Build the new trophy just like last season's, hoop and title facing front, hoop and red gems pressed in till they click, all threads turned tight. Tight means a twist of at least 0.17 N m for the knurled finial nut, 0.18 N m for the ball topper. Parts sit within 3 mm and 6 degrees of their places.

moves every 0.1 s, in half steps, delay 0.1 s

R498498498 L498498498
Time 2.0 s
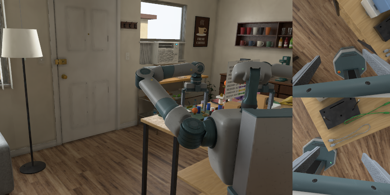C514 R673605601500600500599500513128e749551566 L577608611500600500599500513128e500554578

R498492498 L498492498
R498478498e497482504 L498480498e502484502
R498460498e497462504 L498460498e500466502
R496442497e497446504 L498444498e500450502
R497436495e497440504 L499436496e502444500
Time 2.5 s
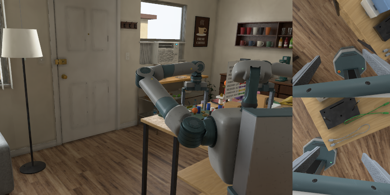C514 R673603601500600500599500513128e749549566 L577607611500600500599500513128e500552578

R498438498e497442504 L498438498e502444500
R498448498e499448504 L498448498e500450502
R498466498e499464504 Le499466504
hold
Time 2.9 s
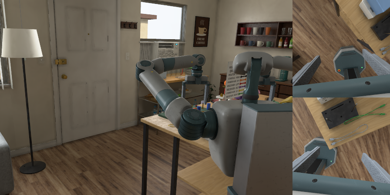C514 R673592601500600500599500513128e749540566 L577596611500600500599500513128e500542578

R498494498
hold
hold
R509500496500502500500
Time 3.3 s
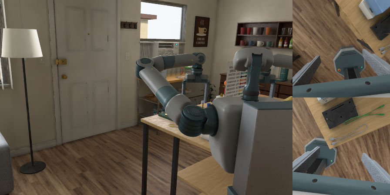C514 R673591601500600500599500513128e749537566 L577595611500600500599500513128e500540578

R524506495500508500500
R551518492500516500500
R578530488500522500500
R608544480500532498500
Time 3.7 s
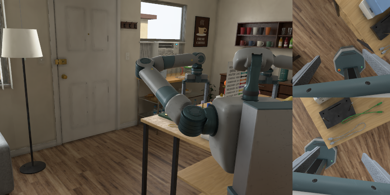C514 R678593601500600500600500508128e751540564 L577595611500600500599500513128e500540578

R629552470500538498500
R641558460500542498500
R643562452500544498500
R643564442500544498500
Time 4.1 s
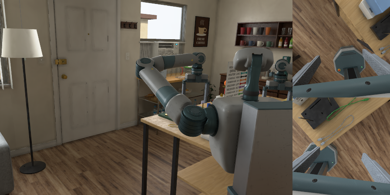C514 R698601596500600500599500488128e764554553 L577594611500600500599500513128e500540578

R634562436500542498500 L496498497
R604548444500532498500
R570532457500522498500
R543520470498514498500
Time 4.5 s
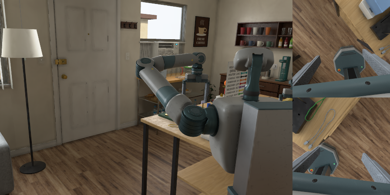C514 R717610589499600501595501468128e774575535 L577594611500600500599500513128e499540578

R532514476498510498500
R529514477498508498500
R529514477500508500500
R529512477500508500500e505518464 Le504502503
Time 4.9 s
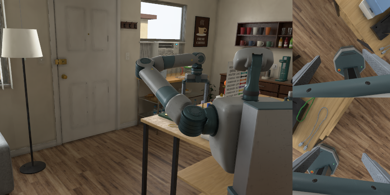C514 R724613584500600500592500461128e775583529 L577594611500600500599500513128e499540578

R529512477500510500500e506512462
R534516472500512498500e506512452
R550524457500516498500e508520424
R558528449500518498500e504522413
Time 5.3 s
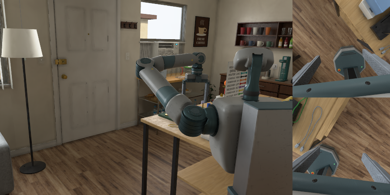C514 R729616581500600500590500456128e776586522 L577594611500600500599500513128e500540578

R553524452500518500500e503520415
R538516463e500512439
R521508478500508500500e499504467
hold
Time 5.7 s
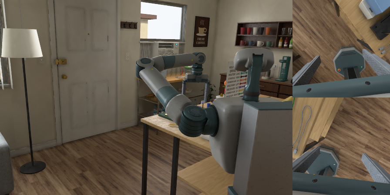C514 R737620574499600500586501449128e777590509 L577594611500600500599500513128e500540578

R501498496
R498498498500500498500
hold
hold
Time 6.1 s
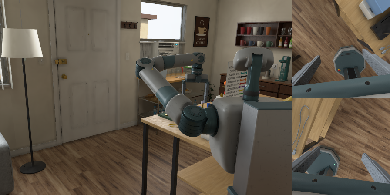C514 R738621573500600500585500448128e777590507 L577594611500600500599500513128e499540578

B500501499
B500503496
B500508491
B500513485
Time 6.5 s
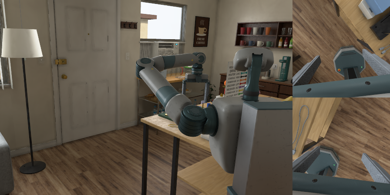C514 R738621573500600500585500447128e776590506 L577594611500600500599500513128e499540579

B500518478
B501522473
B501527468
B501531463
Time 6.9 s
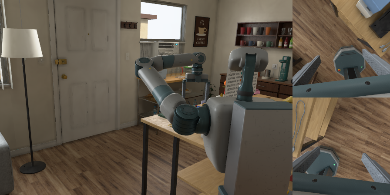C514 R735621562500600500581500441128e770590496 L578594612500600500600500505128e498540585

B502535457
B502539452
B502543447
B503547443
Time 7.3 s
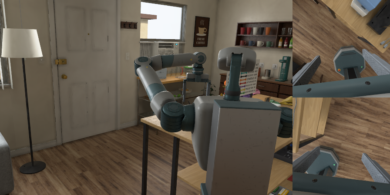C514 R729621544500600500572500431128e755590474 L580594615500600500600500492128e497540598

B503550439
B503553435
B504556432
B504559428
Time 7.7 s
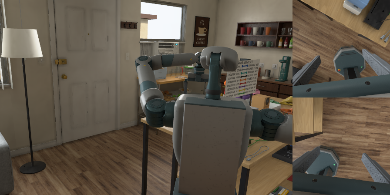C514 R715621520500600500558500418128e729590447 L582594618500600500596500473128e498540617

B504562425
B505564423
B505565421
B505567419
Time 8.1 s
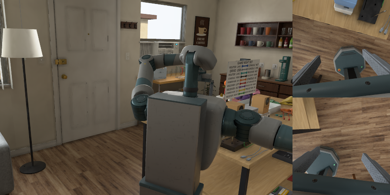C514 R693620495500600500537500407128e690590422 L586594621500600500587500452128e503540639

B505568417
B506569416
B506569415
B506570415
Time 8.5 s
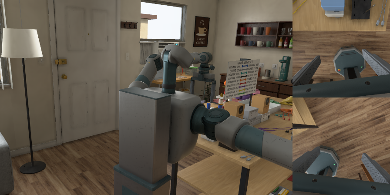C514 R662621474500600500512500401128e642590404 L591594623500600500572500431128e516540661

B506570415
B506569415
B506568416
B505567418
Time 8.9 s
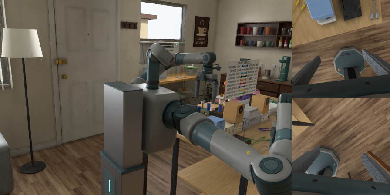C514 R627620462500600500486500401128e589590399 L597594624500600500552500415128e534540680

B505566420
B505565422
B505563424
B504560426
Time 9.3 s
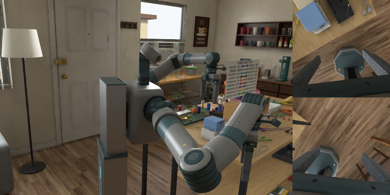C514 R592621459500600500463500407128e540590408 L602594624500600500530500405128e555540694

B504557430
B504554433
B503552437
B502549441
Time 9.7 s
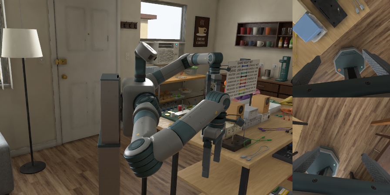C514 R562621463500600500444500417128e499590425 L607594622500600500509500400128e576540700

B502545446
B503541450
B502537455
B501533460
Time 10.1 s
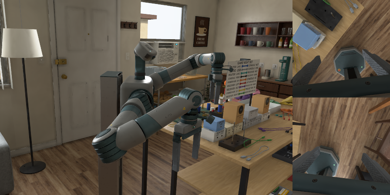C514 R540620471500600500431500427128e470590444 L610594621500600500493500400128e593540703

B501528465
B501524470
B501520476
B500515481
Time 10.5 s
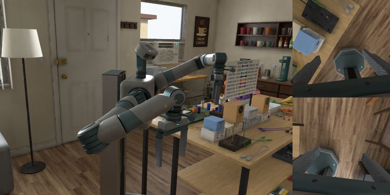C514 R527621477500600500424500435128e454590459 L612594619500600500482500402128e604540702

B500510487
B500506493
hold
hold
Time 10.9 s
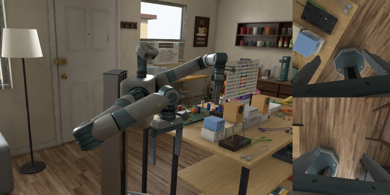C514 R523621480500600500422500437128e448590465 L613594618500600500479500402128e608540702

hold
hold
hold
L499498516500496500500
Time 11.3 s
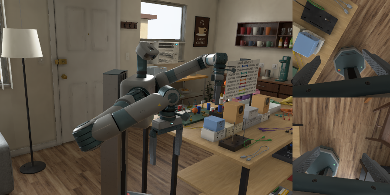C514 R523621479500600500422500437128e448590465 L613594618500600500479500402128e608540702

L499500533500492500500
L503500564500482500500
L505502595500474500500
L508504628500464500500e467514618
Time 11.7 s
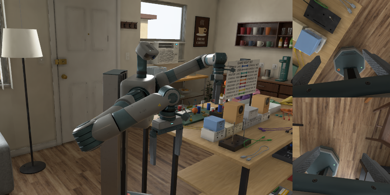C514 R523621479500600500422500437128e448590465 L613595624500600500485500401128e608541706

L511504653500456500500e453516639
L512506668500452500500e443524647
L511504674500450500500e433528647
L510506676500450500500
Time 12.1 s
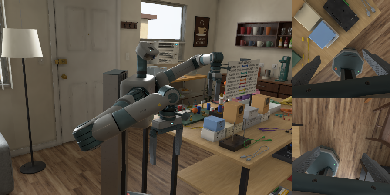C514 R523620480500600500422500437128e448590465 L615595648500600500509500400128e601543727

L510506678502448500500
L510506678502448500500
L510506678502448500500e412548617
L510506678502450500500e408548608
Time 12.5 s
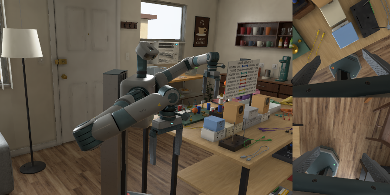C514 R523621480500600500422500437128e448590465 L617596676500600499536499407128e588550750

L510506678502450500500e408550597
L510506676502450500500e411552586
L512506676502448500500e415550574
L512506676502448500500
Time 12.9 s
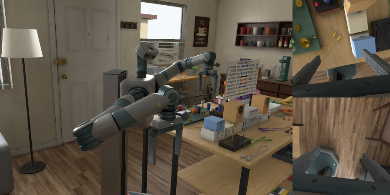C514 R523621480500600500422500437128e448590465 L619598704500600499561500421128e573558767

L512506678502448500500
L510506678502448500500
L510506678502448498500e430534541
L510506678502450498500e438520532
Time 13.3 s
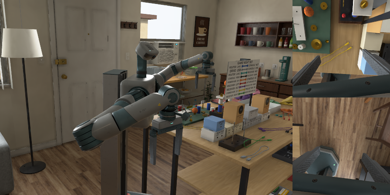C514 R523620480500600500422500437128e448590465 L621599728499600499579500438128e561567777

L511504674502450498500e446510525
L510504659502454498500e458500518
L510504641502460498500e469496512
L508502608502470498500
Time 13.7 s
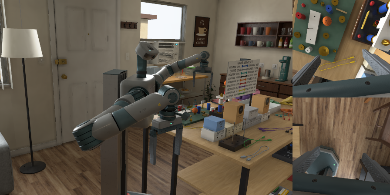C514 R523620480500600500422500437128e448590465 L623600758500600499594500465128e551569781

L505500577504478499500
L501498543
hold
L500496508502498500500
